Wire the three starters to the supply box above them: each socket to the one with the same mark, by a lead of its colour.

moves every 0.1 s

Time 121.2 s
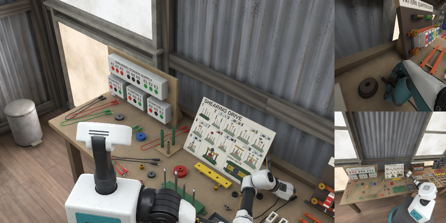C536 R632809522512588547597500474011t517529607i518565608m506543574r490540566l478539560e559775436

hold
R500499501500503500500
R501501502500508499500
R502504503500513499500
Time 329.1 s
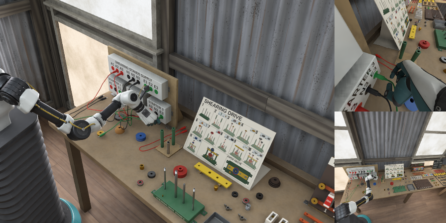C536 R480792633520584550572522435007t518532606i518563608m507545562r490543556l478542551e392760574

R468479479494498496500m500499507r500498504l500499503
R470483486495497496500t500499500i500500499m500498507r500496505l501498506
R470486490495497497500m500499507r500498506l501500504
R471486490495497497500t500499501m499500505r500500504l501500502
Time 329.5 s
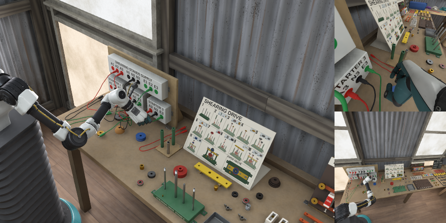C536 R470786627522586546575515436007t518532606i518563608m507543570r490540561l478540556e390761560

R469489493496496497500m499501504r500501503l500500502
R468492496497494498500r500500502
R466495498497494498500r500500502
R467495498497494498500r500500502l500500502
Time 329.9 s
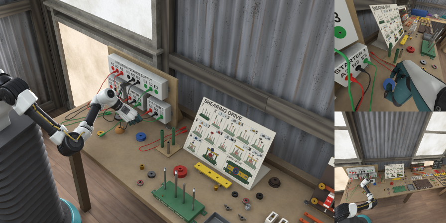C536 R457783625522588543580509440008t518531606i518563608m506544574r490540565l478540557e388761551

R467495499497494498500
R467495499497494499500
R467495499497493499500l501499501
R466495499497493498500t499498500i499502500
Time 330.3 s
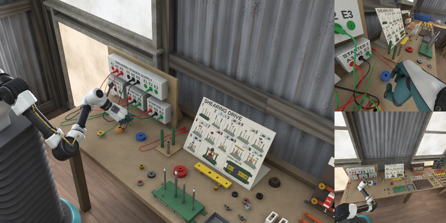C536 R444781624521589541585504447008t518531607i518563608m506544574r490541566l478540559e383764546

R461495502496489498500
R456496506494484499500t500498500
R461497509493481500500
R469499511493481501500
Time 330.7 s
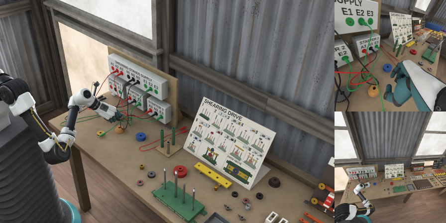C536 R428780625515591538594499465011t517529607i517565608m506544574r490540566l479539560e372771547

R475500513494481502500
R477500513494481502500
R479500512494481501500
R481500512494481501500
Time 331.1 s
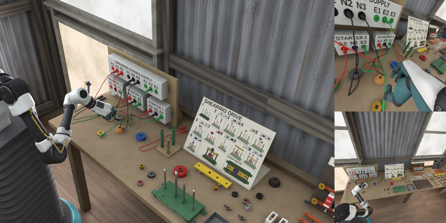C536 R417781630503595531600499494011t518529607i517565608m506544574r490540566l479539560e366775550

R483500511494480500500
R486500509495480499500
R489501508495480499500
R491502507495481499500
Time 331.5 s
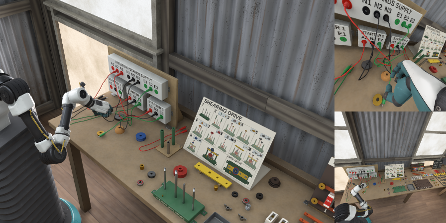C536 R412782632497597525598499519011t518529607i517565608m506544574r490540566l479539560e366775550

R491502507495481499500
R491502507496481498500
R491501507496480498500
R491502507496480498500
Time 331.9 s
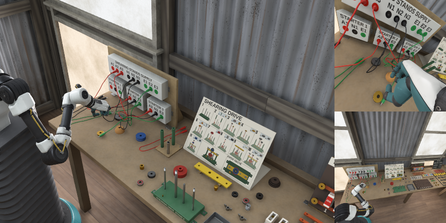C536 R409783634493598517589499545011t518529607i517565608m506544574r490540566l479539560e369773547

R492502506496481498500
R493503505496481499500
R494503505497480499500
R494503504498480499500
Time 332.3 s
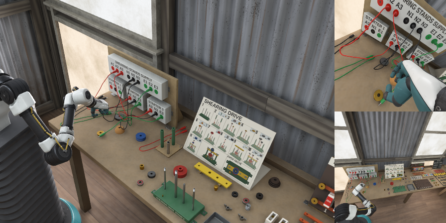C536 R406785636492599508571500570011t518529607i517565608m506544574r490540566l479539560e374769543

R495503503499480499500
R495504503499480499500
R496504503499480499500
R496505503500480499500
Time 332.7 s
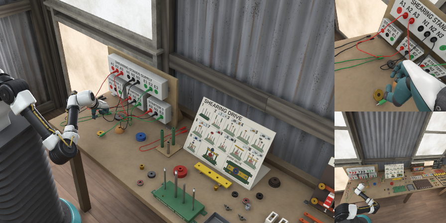C536 R405787637492600504549500587011t518529607i517565608m506544574r490540566l479539560e383759536

R497505502500480499500
R497506500500480499500
R499506499500480500500
R500508497500480500500
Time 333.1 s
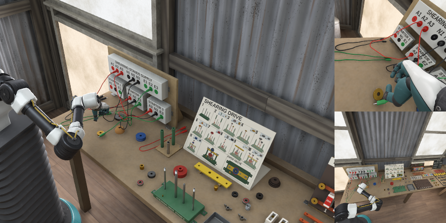C536 R404789636492600502525500597011t518529607i517565608m506544574r490540566l479539560e392747532

R502509496500480500500
R503510494500481501500
R505510492500481501500
R507512490500480501500
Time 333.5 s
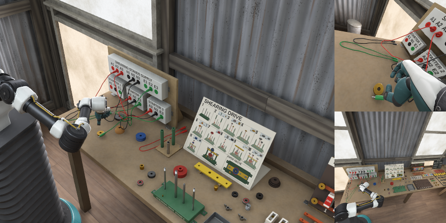C536 R406794632491600499494500600011t518529607i517565608m506544574r490540566l479539560e399734531

R511516488500480500500
R514520486500482500500
R513519486500486501500
R511514489500490501500
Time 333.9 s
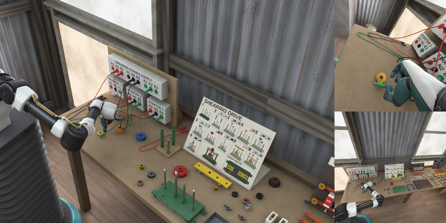C536 R412802627490599497472500596011t518529607i517565608m506544574r490540566l479539560e400734532

R506507493
hold
hold
hold
hold
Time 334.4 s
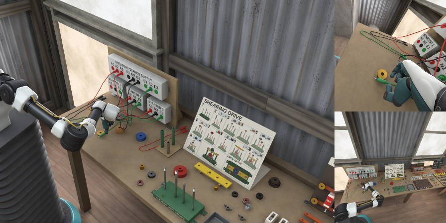C536 R413803625490599497469500595011t518529607i517565608m506544574r490540566l479539560e400735533

hold
R500499501
hold
hold
R499499501
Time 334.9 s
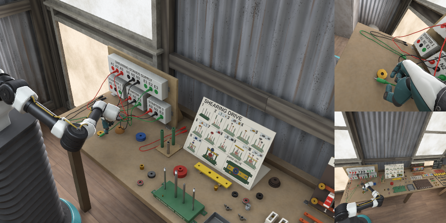C536 R413803626490599497469500595011t518529607i517565608m506544574r490540566l479539560e400735533

hold
hold
R495504500502500500500
R491510499505500500500
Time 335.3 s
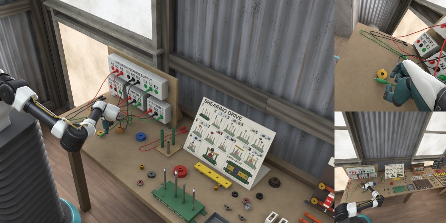C536 R413804626490599498469499595011t518529607i517565608m506544574r490540566l479539560e400736532

R490515498506500500500
R492515499505500500500
R496514500504500500500
R499511501
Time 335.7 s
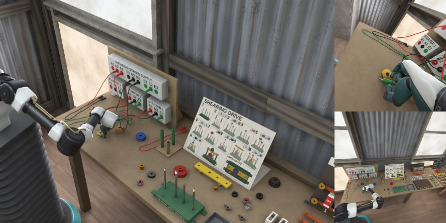C536 R410810625490599505469492595011t518529607i517565608m506544574r490540566l479539560e396740530

R500506501
hold
hold
Rt500505500i501495500
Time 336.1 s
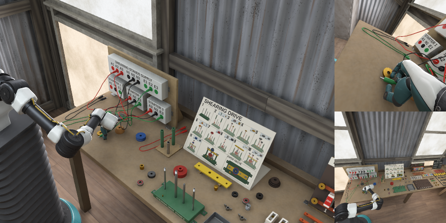C536 R410812625490599506469491595011t518529607i517565608m506544574r490540566l479539560e395742531

hold
Ri501495500
Rt500502500i500495500
Ri500495500
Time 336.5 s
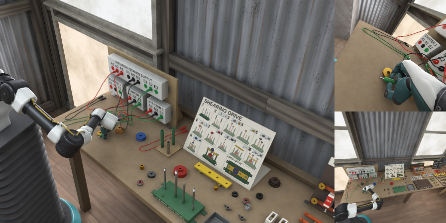C536 R410812625490599506469491595004t518533607i519560608m506544574r490540566l479539560e395742531

Rt500498500i500499500
Rt500501498i500497498r500500499l500500499
Rt501506496i502494495m500500497r500500497l500500497
Rt501509495i502491495l501500497
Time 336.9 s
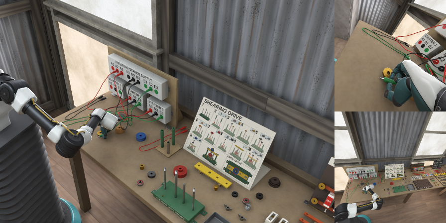C536 R410812625490599506469491595003t518533606i519557607m506544573r490540565l479539558e395742531

Rt501510496i502490496m500500497r500500497
Ri501491496m500500497r500500497l501501497
Ri501491496m500500497
Rm501500497r500500497l500500498
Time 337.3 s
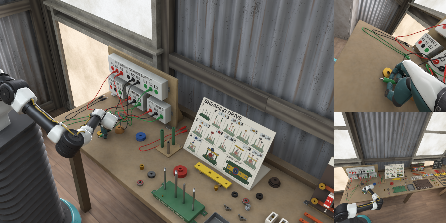C536 R410812625490599506469491595001t518534606i519556607m506544569r490540561l479540555e395742531

Rm501500497r500500497l500500498
R500493502
R501482503m500500497r499501497l500501498
R501472506499503500500
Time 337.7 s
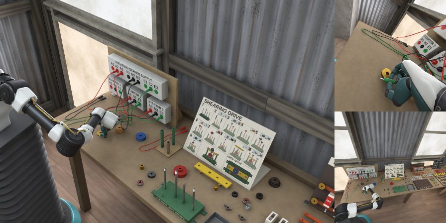C536 R411810626490599506469491595001t518534606i519556608m507544565r490540558l479540553e397739531

R499468509498507500500
R496470513497511500500m500501498r500501499l500501499
R492476515496515500500
R491479516496519500500
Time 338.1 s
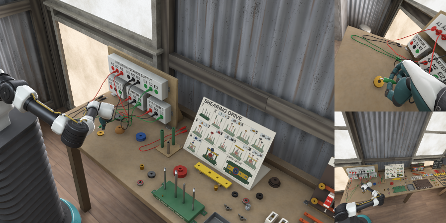C536 R410798630491600503483496598002t518534606i519556608m507545563r490542557l478541551e402728531

R491481514497520500500r500502499
R493482513498520500500
R494485511498520500500
R496487509498521500500
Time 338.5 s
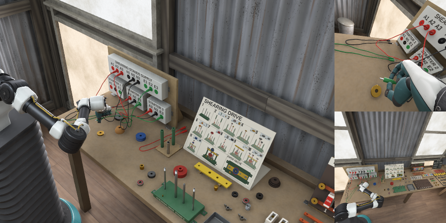C536 R407792635491600502511499599002t518534606i519556608m507545562r490543556l478541551e398738531

R497489506499521500500
R498490505500520499500
R498491504500520500500
R499490504500520500500
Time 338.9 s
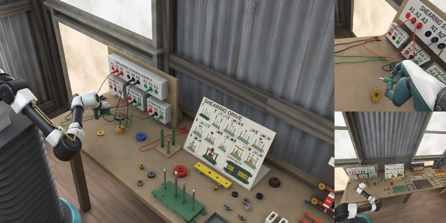C536 R406788637492600504539500592002t518534606i519556608m507545562r490543556l478541551e390751533

R500491503499520500500
R500491502500520500500
R501491501501520501500
R504491499502520501500
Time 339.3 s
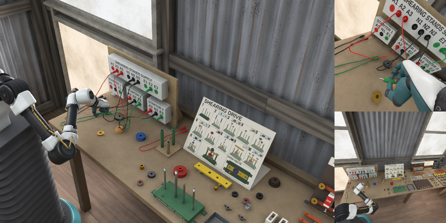C536 R407785637493600506560500580002t517534606i519556608m507545562r490543556l478541551e380764541

R505492498502519501500
R506493497503519501500
R506493496503520502500
R507492496503520502500
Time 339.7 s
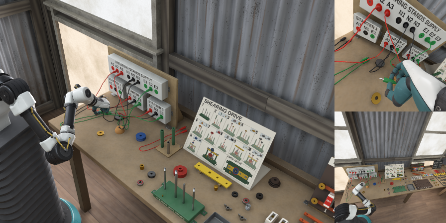C536 R410782636493599513582499557002t517534606i519556608m507545562r490543556l478541551e375769545

R507492496504519502500
R507493496504519502500
R507493495503519502500
R507492495503520502500
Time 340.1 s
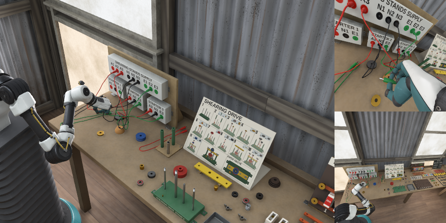C536 R413779634494598520594499533002t517534606i519556608m507545562r490543556l478541551e373771548

R508491495504520501500
R510491494505519501500
R513490493505519500500
R516489492506519499500
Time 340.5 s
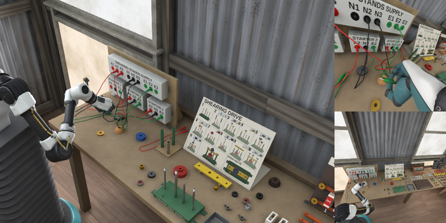C536 R418776632499596527600500506002t517534606i519556608m507545562r490543556l478541551e373772551

R518488492507519499500
R518487491506519499500
R519487490506519499500
R520487491507519499500
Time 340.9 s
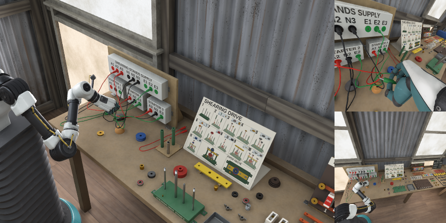C536 R426771628508593535598499479002t517534606i519556608m507545562r490543556l478541551e380767549

R522487492507519499500
R524486494507519500500
R529484495507518501500
R534483497508518502500
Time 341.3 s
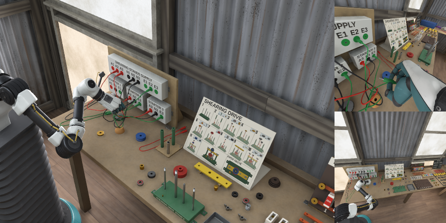C536 R435767625517590541590502457002t517534606i519556608m507545562r490543556l478541551e389758546

R539483498508518504500
R542483502508517506500
R545483506508516507500
R545486513507514509500
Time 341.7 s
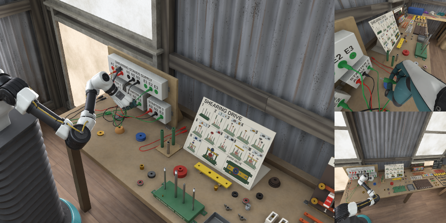C536 R455759625522586546575515435002t517534606i519556608m507545562r490543556l478541551e399749551

R543491522505511511500
R538495528504507510500
R532499530503504507500
R527500527501502504500
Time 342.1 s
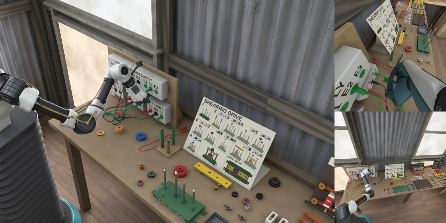C536 R469757633516585549564529429002t517534606i519556608m507545562r490543556l478541551e399751578

R522500524
R515500518
R507500510
hold
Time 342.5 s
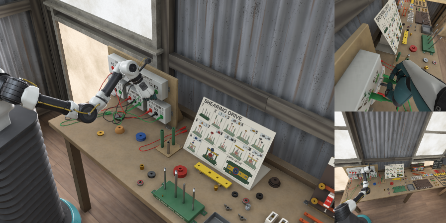C536 R478758643514586550562531428002t517534606i519556608m507545562r490543556l478541551e399747592

hold
hold
hold
hold
R498497499
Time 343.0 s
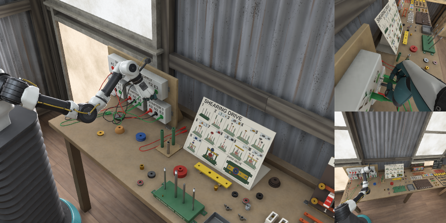C536 R478758643515586550563531428002t517534606i519556608m507545562r490543556l478541551e398747592

hold
hold
R498498499
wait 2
R498496501501500499500
